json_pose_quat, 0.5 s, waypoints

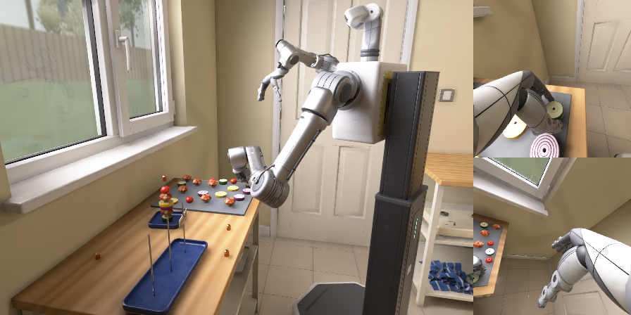R 559 -59 430, 0 0 -100, 100 0 0, 104, tips 9 -10 133, 25 112 135, 7 113 135, -11 113 131. L 526 127 27, -20 -37 -91, -89 46 0, 27, tips 13 -19 134, 17 -77 136, 6 -47 80, -11 -43 71. Base. Camera -397 1192 536, 67 -70 -26, -73 -69 -1
{"right": {"position": [0.559, -0.059, 0.430], "rotation": [0.000, -0.707, -0.707, 0.001], "gripper": 0.104, "thumb": [0.009, -0.010, 0.133], "index": [0.025, 0.112, 0.135], "middle": [0.007, 0.113, 0.135], "ring": [-0.011, 0.113, 0.131]}, "left": {"position": [0.526, 0.127, 0.027], "rotation": [0.186, 0.508, -0.834, 0.111], "gripper": 0.027, "thumb": [0.013, -0.019, 0.134], "index": [0.017, -0.077, 0.136], "middle": [0.006, -0.047, 0.080], "ring": [-0.011, -0.043, 0.071]}, "base": [0.000, 0.000, 0.000]}

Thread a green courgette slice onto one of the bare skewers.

{"left": {"position": [0.526, 0.127, 0.028], "rotation": [0.183, 0.510, -0.833, 0.111], "gripper": 0.009, "thumb": [0.014, -0.028, 0.133], "index": [0.017, -0.066, 0.133], "middle": [0.006, -0.047, 0.077], "ring": [-0.011, -0.043, 0.069]}, "base": [0.000, 0.000, -0.001]}
